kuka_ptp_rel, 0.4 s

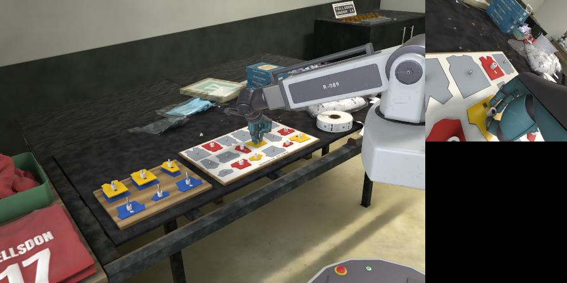R joints 12 70 48 -39 -69 95, 547 -211 29, 0 0 -100, -3 -100 0, 17, tips 16 33 121, 23 67 123, 6 62 122, -8 30 71, -17 30 62. Torso joints 649. Base. Camera 84 985 662, 43 -79 -44, -89 -45 -8

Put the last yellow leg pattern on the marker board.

PTP_REL {A1 -0.73, A2 2.34, A3 -7.8, A4 0.50, A5 -1.17, A6 -2.33}
GRIP(31.6)
SET_thumb({thumb_x 0.0, thumb_y -0.6, thumb_z -0.4})
SET_index({index_x 0.5, index_y -1.0, index_z 0.0})
SET_middle({middle_x -0.1, middle_y 0.3, middle_z -0.3})
SET_ring({ring_x -0.4, ring_y 1.0, ring_z 4.0})
SET_little({little_x -0.8, little_y 1.7, little_z 6.6})
